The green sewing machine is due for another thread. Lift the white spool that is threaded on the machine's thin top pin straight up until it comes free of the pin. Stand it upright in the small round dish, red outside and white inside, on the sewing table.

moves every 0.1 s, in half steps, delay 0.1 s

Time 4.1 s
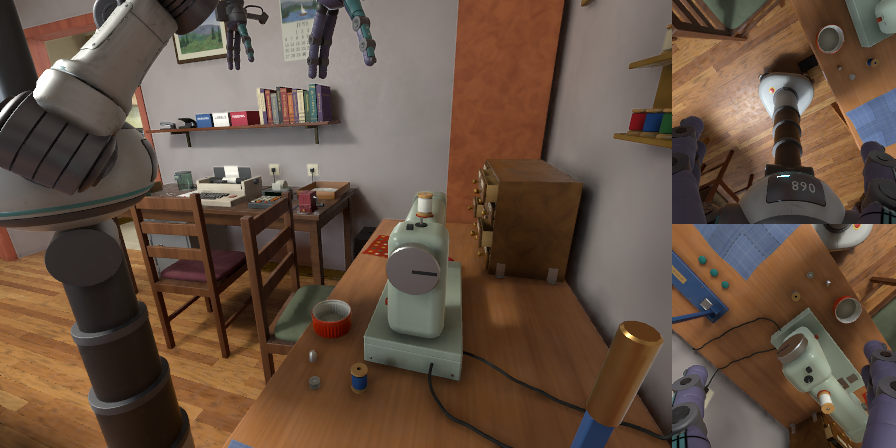C519 R500490347500600500443500582083t500450596i508549597m492549597e450462366 L452475426500600500557500418083t500550596i508451597m492451597e405459416

hold
R505506511503502497500t500504500i500496500m500496500
R514518526506502489500t500507500i500493500m500493500
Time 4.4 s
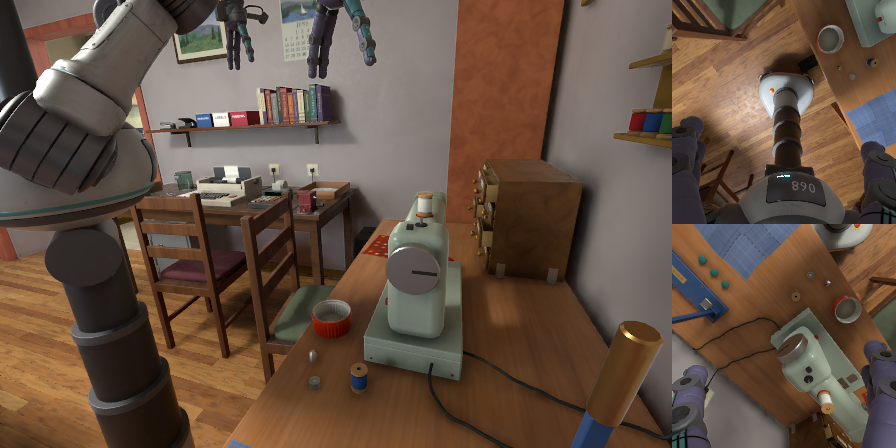C519 R500490348500600500443500582083t500450596i508549597m492549597e450462366 L452475425500600500557500418083t500550596i508451597m492451597e405459416

R527530545510502484500t500510500i500490500m500490500
R535538559512504483500t500511500i500490500m500490500
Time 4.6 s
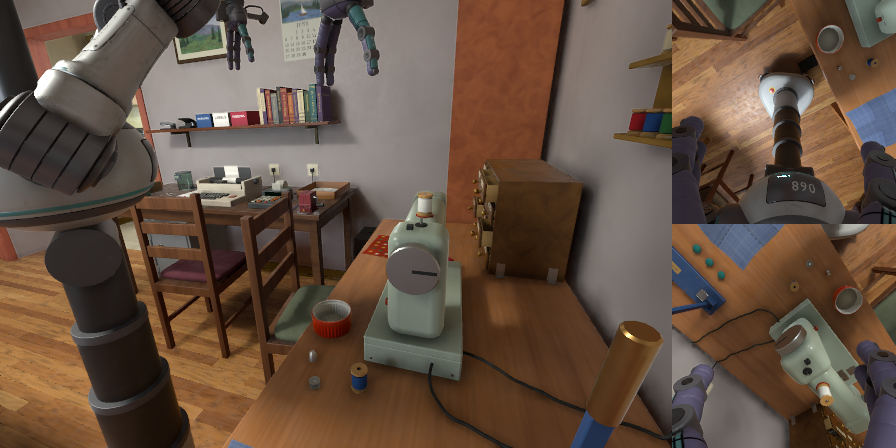C519 R502493351506600503444501583077t500455596i508544597m492544597e449463367 L452475426500600500557500418083t500550596i508451597m492451597e405459416

R539544568510504482500t500509500i500489500m500489500
R543546571510504482500t500507500i500491500m500491500
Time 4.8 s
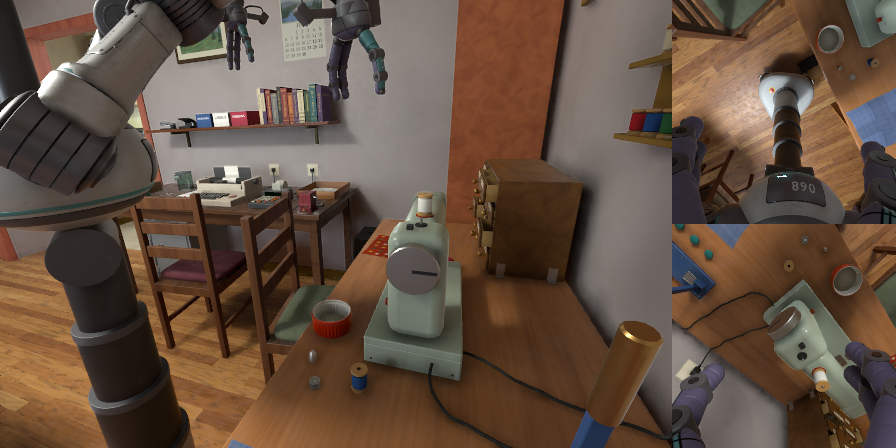C519 R507497358512599507445500584065t500462596i508538597m492538597e449465370 L452475426500600500557500418083t500550596i508451597m492451597e405459416

R543548571510504484500t500505500i500496500m500496500
R543548571510504484500t500504500i500501500m500501500
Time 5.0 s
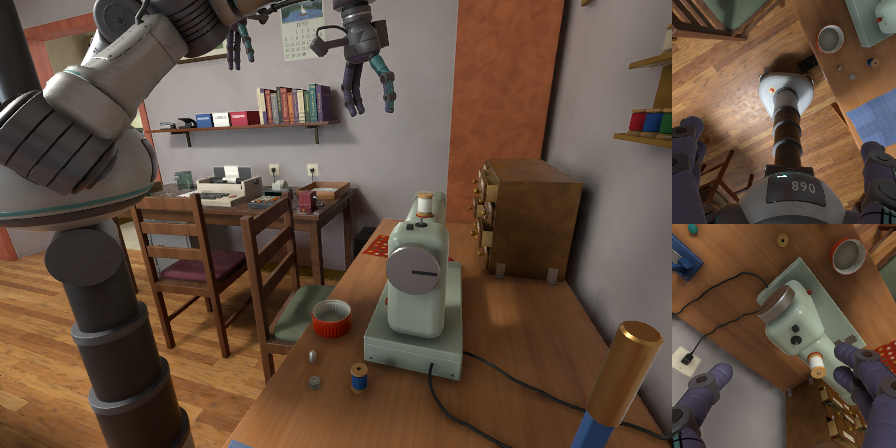C519 R510501364517598510446501584057t500465596i508533597m492533597e450468373 L452475426500600500557500418083t500550596i508451597m492451597e405459416

R543550571510504482500t500504500i500493499m500493499e508520512
R543552571511504482500t500496500i500499500m500499500e510510502
